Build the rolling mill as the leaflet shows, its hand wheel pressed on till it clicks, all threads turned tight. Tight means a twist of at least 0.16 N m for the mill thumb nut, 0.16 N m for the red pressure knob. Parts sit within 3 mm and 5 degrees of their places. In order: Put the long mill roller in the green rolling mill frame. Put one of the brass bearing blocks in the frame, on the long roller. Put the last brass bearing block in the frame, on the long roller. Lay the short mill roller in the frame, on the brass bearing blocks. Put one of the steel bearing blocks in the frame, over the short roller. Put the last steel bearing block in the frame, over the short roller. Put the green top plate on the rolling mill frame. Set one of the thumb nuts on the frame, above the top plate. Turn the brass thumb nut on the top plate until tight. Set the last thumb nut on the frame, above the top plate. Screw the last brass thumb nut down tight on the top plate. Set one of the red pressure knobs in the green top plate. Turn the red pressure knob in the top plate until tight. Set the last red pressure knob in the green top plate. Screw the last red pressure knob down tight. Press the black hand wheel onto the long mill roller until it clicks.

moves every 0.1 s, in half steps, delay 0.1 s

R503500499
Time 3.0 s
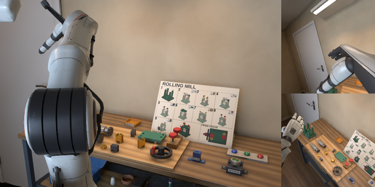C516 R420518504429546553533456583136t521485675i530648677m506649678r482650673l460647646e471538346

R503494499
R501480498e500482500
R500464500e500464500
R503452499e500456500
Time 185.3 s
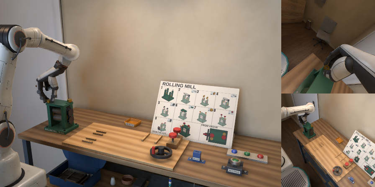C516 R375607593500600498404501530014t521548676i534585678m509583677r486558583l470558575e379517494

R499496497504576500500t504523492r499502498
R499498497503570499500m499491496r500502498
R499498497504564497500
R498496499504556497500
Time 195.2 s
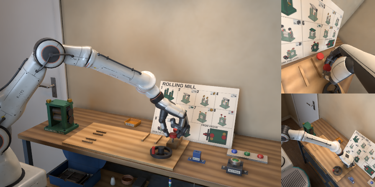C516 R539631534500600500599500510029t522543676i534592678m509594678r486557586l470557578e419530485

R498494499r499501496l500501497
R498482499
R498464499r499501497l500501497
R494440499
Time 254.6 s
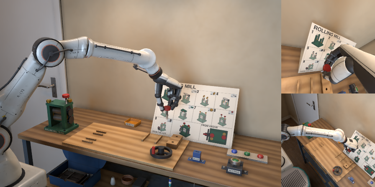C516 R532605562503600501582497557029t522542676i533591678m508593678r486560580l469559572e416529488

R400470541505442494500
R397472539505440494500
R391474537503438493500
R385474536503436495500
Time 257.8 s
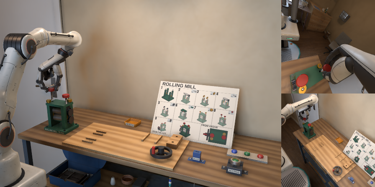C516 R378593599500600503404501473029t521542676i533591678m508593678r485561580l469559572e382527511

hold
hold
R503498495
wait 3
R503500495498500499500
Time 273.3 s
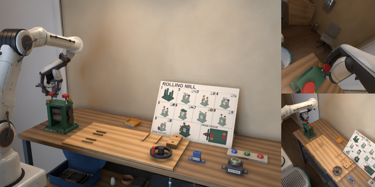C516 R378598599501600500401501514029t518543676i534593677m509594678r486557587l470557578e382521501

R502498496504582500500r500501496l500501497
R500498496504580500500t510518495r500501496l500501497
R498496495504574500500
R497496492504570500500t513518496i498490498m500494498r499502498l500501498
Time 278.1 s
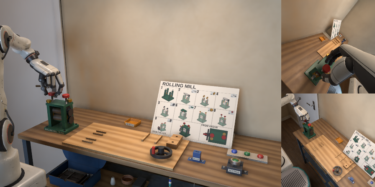C516 R378599599500600500600500492046t522532677i534600678m509600677r486557594l470555585e363519499

R500496496503406499500
R502496496503408499500
R503496495503410499500
R503496495503418499500
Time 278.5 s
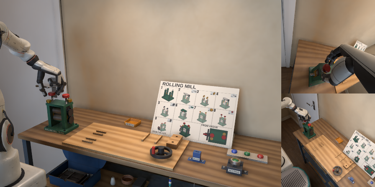C516 R377599599501600500581500559046t522532677i534600678m509600677r486557594l470555585e367513478

R503496495502426501500
R504498497504438502500
R505496498504450502500
R505496498502462501500
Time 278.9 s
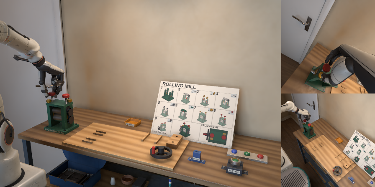C516 R377599598501600500541499591046t522532677i534600678m509600677r486557594l470555585e370511466

R503496499502474501500t500503500i500498501m500498501
R503498499502486501500t500505500i500496501m500496501
Ri500495500m500496500
Rt500505500i500493500m500494500
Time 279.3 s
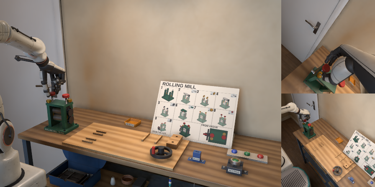C516 R378598599501600501525499597040t522536677i534598679m509597678r486557594l470555585e370511464

Rt500504500i500493500m500494500
Rt500504500i500494500
Rt499500500i500499500m500494500
Rt500505499i499495499m500498499
Rt501513497i499492498m499495498r500501497l501501497
Rt502520495i498488497m499492496r500500496l501501496
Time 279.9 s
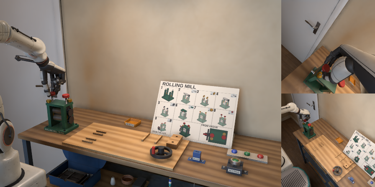C516 R378598599501600501525498597032t522538677i534593679m509591679r486557594l470555585e370511464

R500500496500502500500t501515496i499491497m499494497r500500496
R500500496500512500500r500500496l501501496
R500500496499524502500t501513497r500500496
R501500498499536502500t502515496i498490497m500492497r500500496l501501497
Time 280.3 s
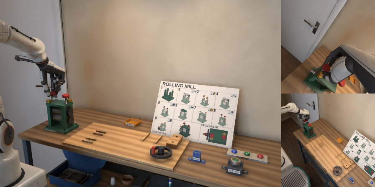C516 R378598598501600501529498596030t521541676i534592678m508591678r486557589l470556580e370511464

R501500498500546500500t504516496i498489497m500491497r500501496l500501497
R501498498501558498500t506518495i497488497m500490497r500501496l500501497
R501498498500568500500t508518495r499501496l500501497
R500498500498580499500t511518496r499501496l500501497
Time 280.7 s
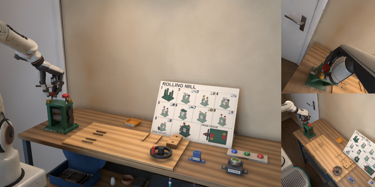C516 R378598598500600502559499581028t516542676i535591678m509591678r486558584l470558576e369511467

R497498501498588499500l500501497
R496498503498594499500t515518495i497487496m500495497r500502498l500501498
R496498505498594499500
R497498507497594501500t511516496i498489497m500496498r500502499
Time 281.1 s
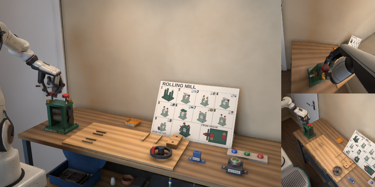C516 R378598598500600502596499530024t512543675i534591678m509586676r486559580l469559573e366514482

R496496509499594502500
R497496512499592502500
R499498511497588501500
R502498510499568502500
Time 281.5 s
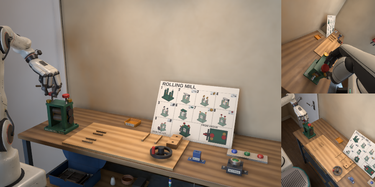C516 R377598597501600502592500462019t506548673i534590678m509586676r486560579l469560572e362522503

R504498511499546502500t513507499i498492497m500498499
R505498509498526504500t505502500i499497499m500498499
Rt501498501i500501500m500499500
Rt502497501i500501500m500499499
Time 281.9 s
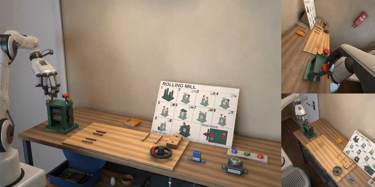C516 R377598598501600501572500430018t503551672i535591678m509588676r486560579l469560572e363528515

Rt502496501i500501500m500500499
Rt502497500i500501500m500500499
Rt504493501i500505500m500504500r500499502l500499502
Rt512487503i499508500m500509501r500496504
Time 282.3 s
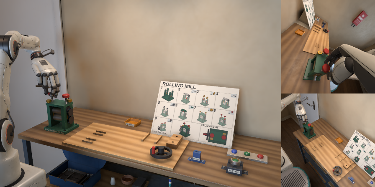C516 R377598599501600501571500430025t504546673i535594679m509591676r486560579l469560572e363529516

Rt515485503i499507499m501511501r500498509l501497507
Rt512492502i499503499r500499506l501498504
Rt506498501m500502501r500500504l501498507
Ri500499500r500500503l501499506
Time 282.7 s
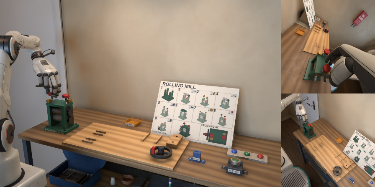C516 R378598599500600501571500430048t518532676i534601678m509602677r486558587l469557578e363529516

Rt502501500
Rm500499500r500500503
Rt501500500r500500503l500500501
Rr500500503l500500501
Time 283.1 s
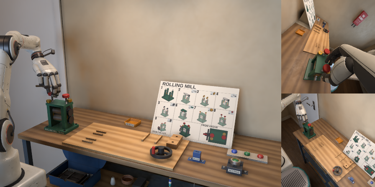C516 R378598599500600501571501430046t521533676i534600678m509601678r486557591l470556584e363529516

hold
R502496496
R502484496
R502466496t500496501i500504501m500503500
R508448493t500491501i500509501m500509500
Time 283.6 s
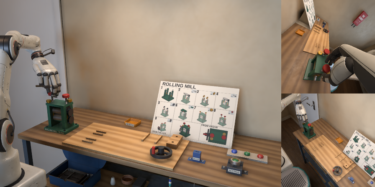C516 R378597599500600501571501430046t521533676i534600678m509600678r486557593l470556585e363529516

R517442488t500486500i500514500m500514500
R539450474503498499500t500483500i500517500m500517500
R564464460t500482500i500517500m500517500
R588480442508496497500t500482500i500518500m500518500
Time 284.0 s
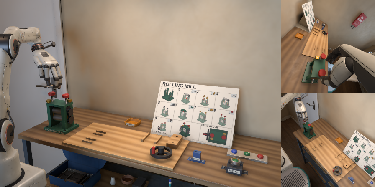C516 R382586597500600502572501430073t521520677i534614678m509614678r486557593l470556585e365526512

R598498434513494495500t500484500i500515500m500515500
R603508430520494492500
R604514428521494488500
R601518429520494485500
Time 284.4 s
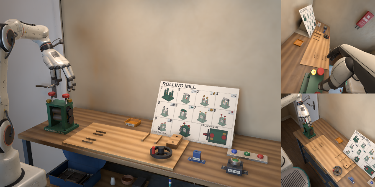C516 R403585584503599512575506434114t521499677i534634679m509634678r486557593l470556585e370516492

R603520430519494483500
R602522431516494481500
R602522431512496479500
R601524433508496479500
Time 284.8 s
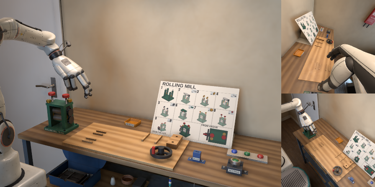C516 R425589570512596527579507439116t521498677i534635679m509634678r486557593l470556585e371511469

R601524433503496479500
R600524435498496481500
R602526436493498483500
R603526438488498488500
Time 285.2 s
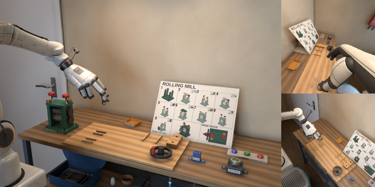C516 R447595556523592531582499443116t521498677i534635679m509634678r486557593l470556585e368511458

R605526439486496491500
R605526439487496496500
R605528439487496500500
R607528438487496505500
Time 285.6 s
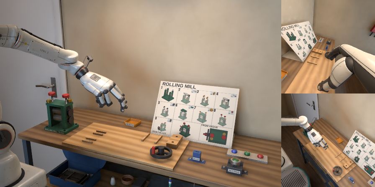C516 R470600543526593524584490447116t521498677i534635679m509634678r486557593l470556585e368511461

R605528439488494507500
R607530438489494510500
R607532438492494512500
R605534439495492511500
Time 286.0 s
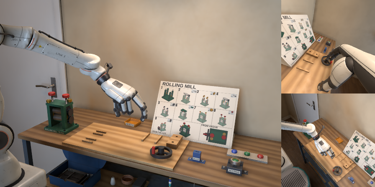C516 R493607529517597517587493452116t521498677i534635679m509634678r486557593l470556585e376512468

R603538438498492508500
R594542443500496504500
R584548449499498502500
R563550461500498500500
